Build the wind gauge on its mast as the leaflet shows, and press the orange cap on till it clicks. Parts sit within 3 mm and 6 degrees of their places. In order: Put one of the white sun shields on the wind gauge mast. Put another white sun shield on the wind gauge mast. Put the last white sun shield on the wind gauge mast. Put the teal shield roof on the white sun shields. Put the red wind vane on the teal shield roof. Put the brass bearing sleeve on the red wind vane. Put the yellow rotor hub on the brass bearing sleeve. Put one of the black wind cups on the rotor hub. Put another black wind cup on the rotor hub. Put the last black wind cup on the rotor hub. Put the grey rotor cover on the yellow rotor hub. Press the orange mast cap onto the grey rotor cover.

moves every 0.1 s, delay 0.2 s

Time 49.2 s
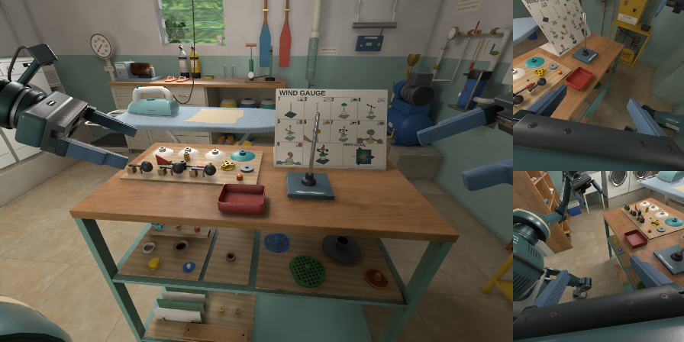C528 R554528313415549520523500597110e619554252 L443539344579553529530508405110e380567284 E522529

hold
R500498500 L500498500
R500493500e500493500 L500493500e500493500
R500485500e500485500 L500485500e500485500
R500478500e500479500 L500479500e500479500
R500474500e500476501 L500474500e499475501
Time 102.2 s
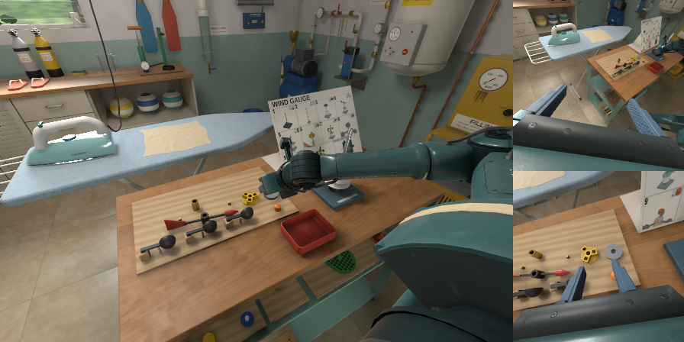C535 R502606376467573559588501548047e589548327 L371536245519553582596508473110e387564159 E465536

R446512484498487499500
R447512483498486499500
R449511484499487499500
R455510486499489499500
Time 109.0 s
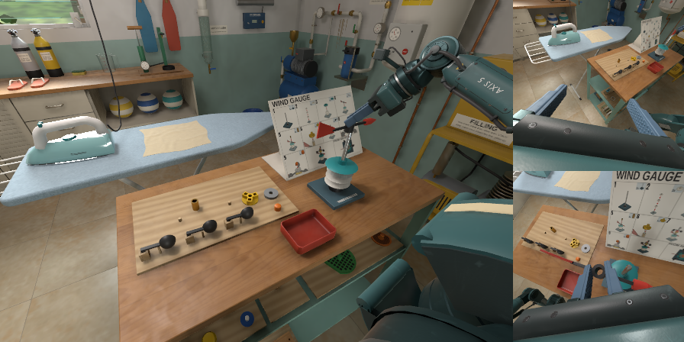C535 R560559393445576535554501584022e610540305 L371536245519553583596508473110e387564160 E465536

R516505528
R511508518
R505511508
R501513502
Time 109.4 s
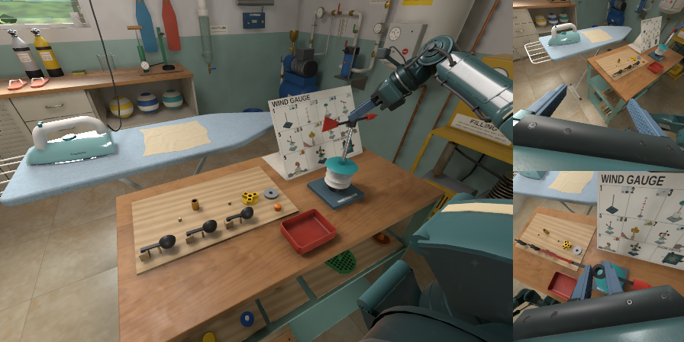C535 R566561404444576534554501584022e605539313 L371536245519553582596508473110e387564159 E465536

R501516500
R500525500
R500535500
R500541500
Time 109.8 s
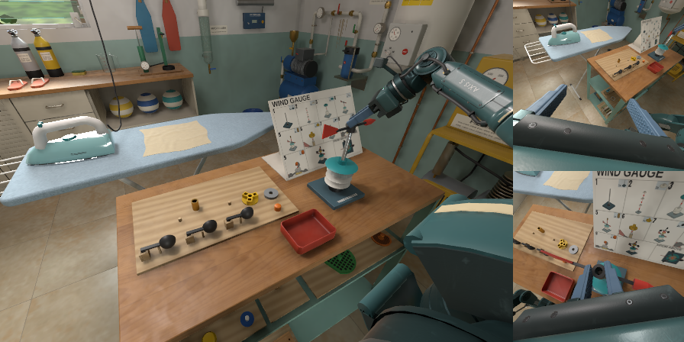C535 R567569405445576535554500584022e605540312 L371536245519553583596508473110e387564160 E465536

R500542500
R500537500
R500528500
R500518500
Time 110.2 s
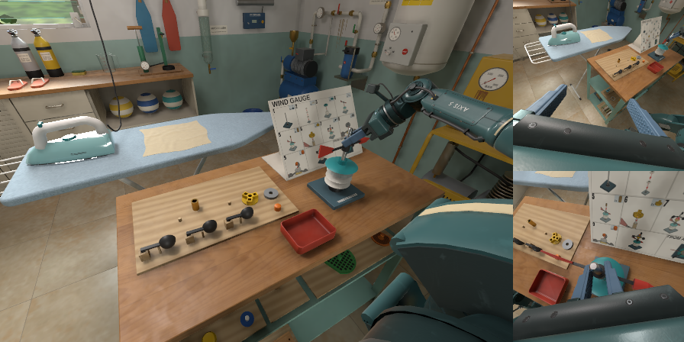C535 R567586405445576535554501584022e606541311 L370536245519553582596508473110e387564159 E465536

R500511500
R500506500
hold
hold
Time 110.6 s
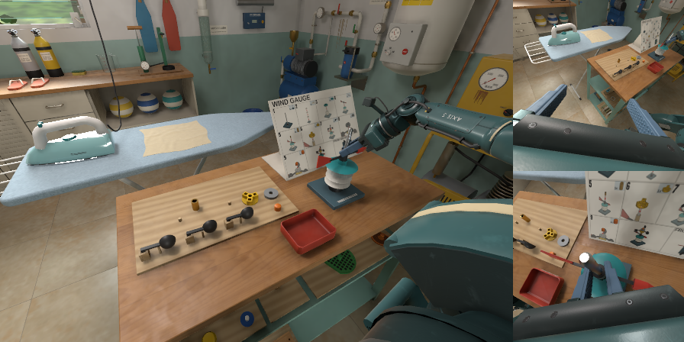C535 R567591405445576535554500584022e606541311 L371536245519553583596508473110e387564160 E465536

R500502500500500499522
hold
hold
hold
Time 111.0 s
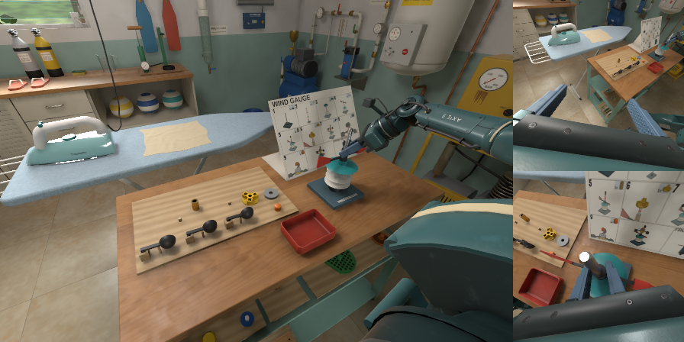C535 R567592405445576535554500584039e606541311 L371536245519553582596508473110e387564159 E465536

hold
hold
R510491493
R520481485
R526473475
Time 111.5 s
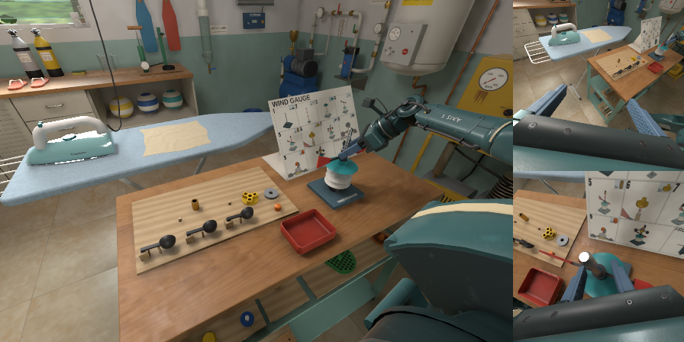C535 R568591404445576535554500584044e607541310 L371536245519553582596508473110e387564159 E465536

R519472470e518500469 Le500499500
R494482468500501501500e516502470
R466493469e511500476
R451501471500501500500e507498484
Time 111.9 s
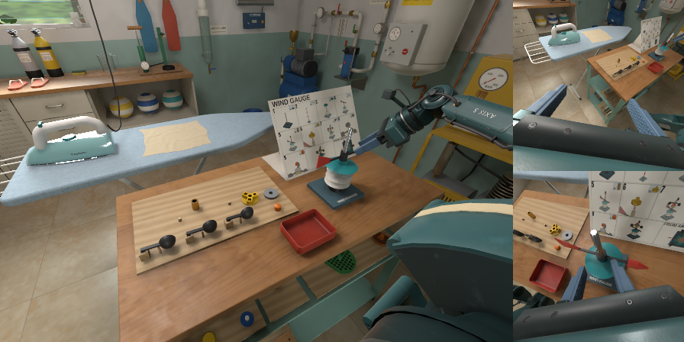C535 R574581393445575536555500584044e614540298 L370536245519553582596508473110e387564159 E465536

R448502474500501501500
R448503476501502501500
R448504478
R446505480500501501500
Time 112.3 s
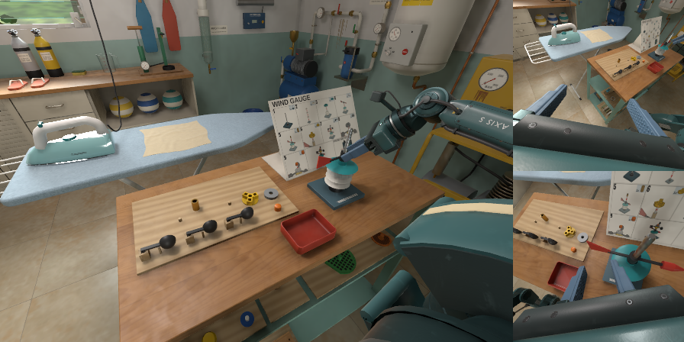C535 R555581382445575537556500583044e616539292 L371536245519553582596508473110e387564159 E465536

R445506483500501501500
R445508485501502501500
R445509487501502501500
R444510489
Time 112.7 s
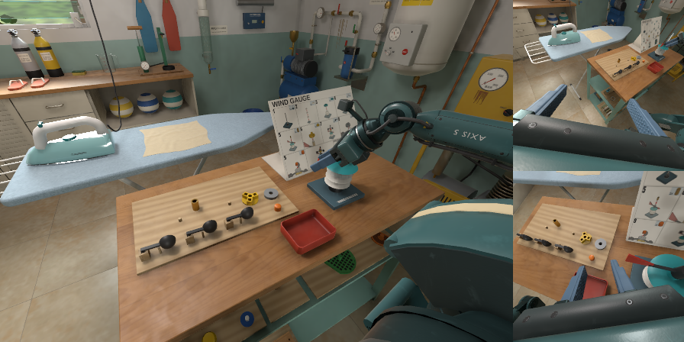C535 R533583374445574539558500582044e613538298 L371536245519553582596508473110e387564159 E465536

R444511492501502501500
R444513494501502502500
R444513497501502502500
R445514499e463511540
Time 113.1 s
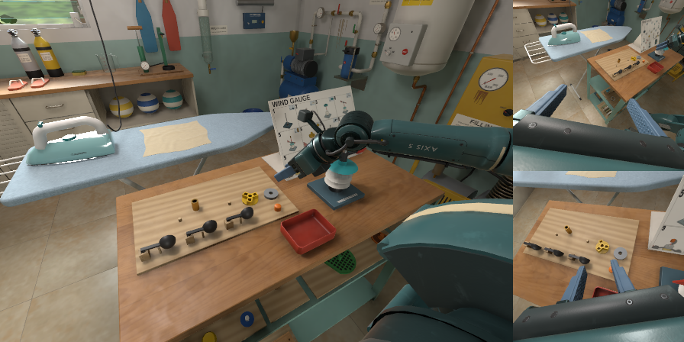C535 R509588369445573541559500580044e604541313 L371536245519553582596508473110e387564159 E465536

R445515502501502501500e457511538
R445516504501502501500e453512535
R445519505500502501500e451514531
R446519508501502501500
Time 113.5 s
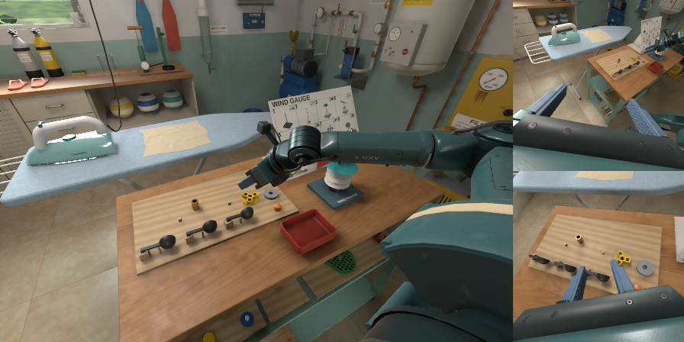C535 R486594369445572542561500579044e586546329 L371536245519553582596508473110e387564159 E465536

R448520510
R453527512501502501500
R459533514
R471534514
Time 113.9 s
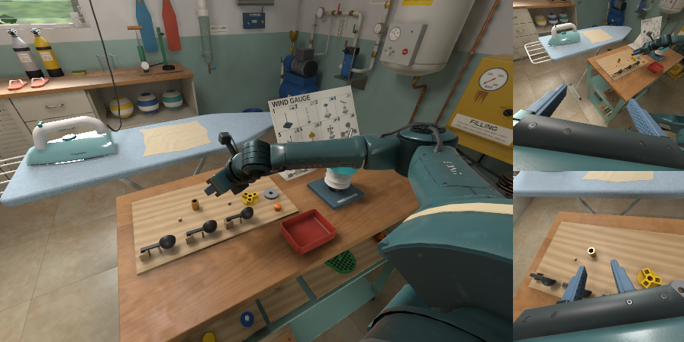C535 R461604373445571544563500578044e565553339 L371536245519553582596508473110e387564159 E465536

R482529512
R493518507
hold
hold
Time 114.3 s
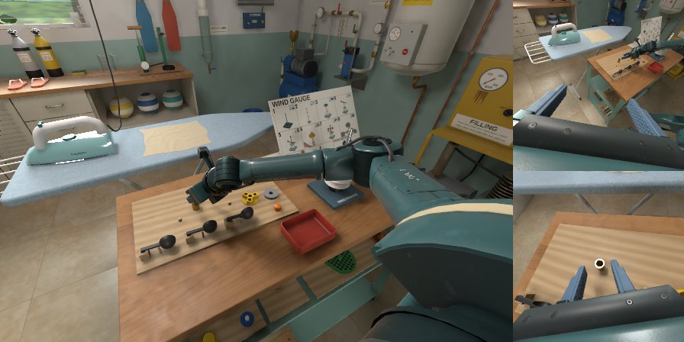C535 R452615377445571545563500577044e555560340 L371536245519553582596508473110e387564159 E465536

hold
hold
hold
hold
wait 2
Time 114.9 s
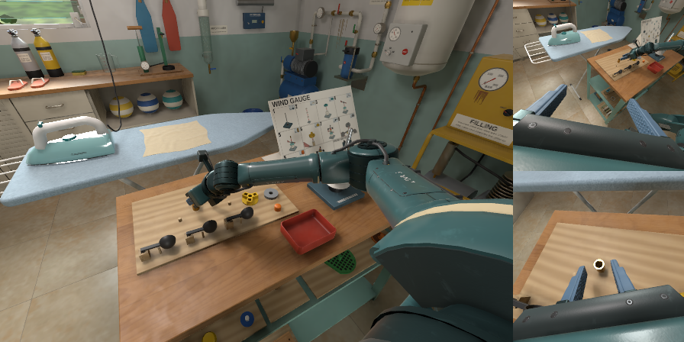C535 R452615378445570545563500577044e555560340 L371536245519553583596508473110e387564159 E465536

R495507504
R491513508
R490515507
R494513505
R497511502
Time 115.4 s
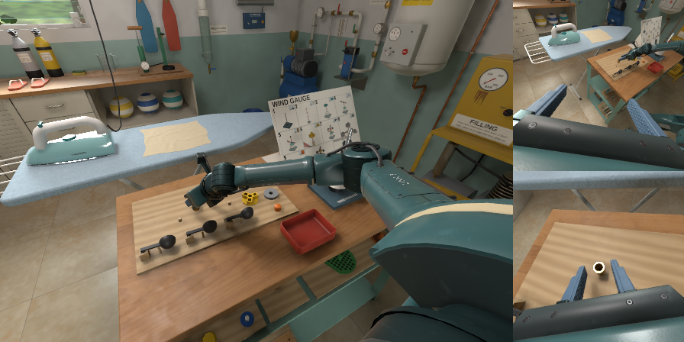C535 R449619380445571545563500577044e551562339 L371536245519553582596508473110e387564159 E465536

R499510501
hold
hold
hold
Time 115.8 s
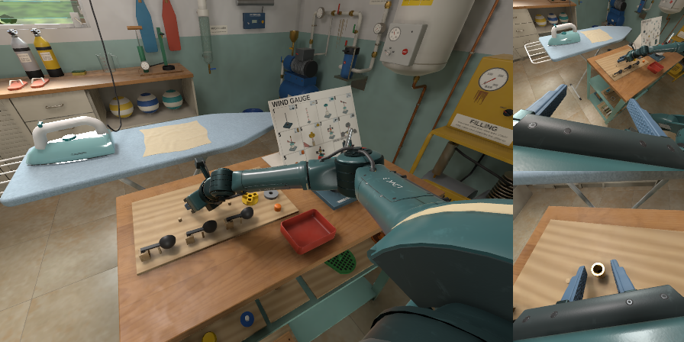C535 R448623380445571545563500577044e549564339 L371536245519553582596508473110e387564159 E465536

R500500500500500500460
R500500500500500500460
R500500500500500500460
R500500500500500500466
hold
